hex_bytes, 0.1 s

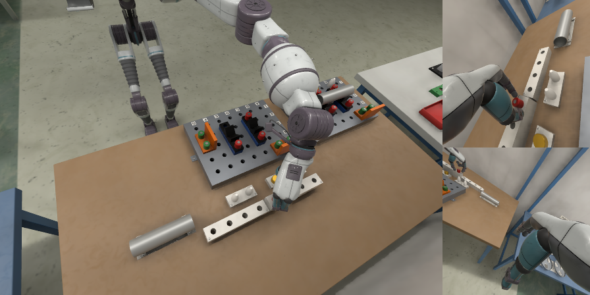R -575 359 439, 0 100 0, 38 0 -92, 119, tips 21 -14 152, 30 130 154, 6 130 155. L 231 596 193, 12 99 -8, 30 4 95, 20, tips 21 -30 153, 23 -85 155, 8 -55 93. Base. Camera 674, 7 85 52, 100 -9 0

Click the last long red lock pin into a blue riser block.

800800800800800800000800800800800800800800800800800800800800800800DE18017F480080181A801800800800800800800
